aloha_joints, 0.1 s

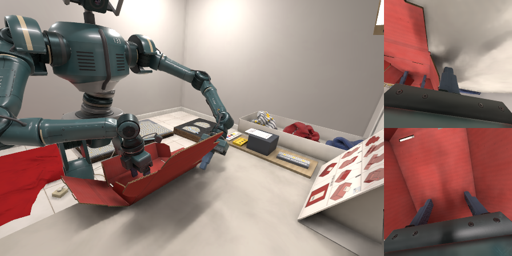R joints 50 22 -73 92 -122 82 -28, 423 -32 816, 0 17 -99, 100 4 0, 76. L joints 64 44 -91 70 -55 48 -81, 527 177 832, 9 -67 -74, 99 13 0, 0. Torso joints 439. Base. Camera 889 -302 1223, -63 69 -37, 72 69 7
[1.115, 0.771, -1.583, 1.227, -0.961, 0.846, -1.408, 0.00, 0.870, 0.391, -1.272, 1.610, -2.128, 1.432, -0.497, 0.69, 0.439, 0.000, 0.000, 0.000]

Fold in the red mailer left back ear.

[1.116, 0.771, -1.584, 1.226, -0.963, 0.846, -1.406, 0.00, 0.856, 0.390, -1.282, 1.595, -2.139, 1.412, -0.505, 0.69, 0.438, 0.000, 0.000, 0.000]
